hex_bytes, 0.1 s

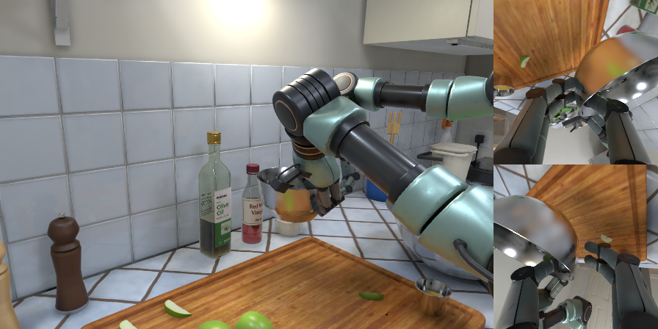R 168 218 687, -25 80 -55, 91 39 14, 27, tips 0 -23 146, 12 21 146, -12 21 146. L 136 219 613, 24 80 55, -52 -38 77, 0, tips 0 7 144, 12 -6 146, -12 -4 145. Camera 410, 0 24 97, 100 -1 0

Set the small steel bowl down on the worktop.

800800800800800800BAA800800800800800800800800800800800800800800800FFF800800800800800800800800800
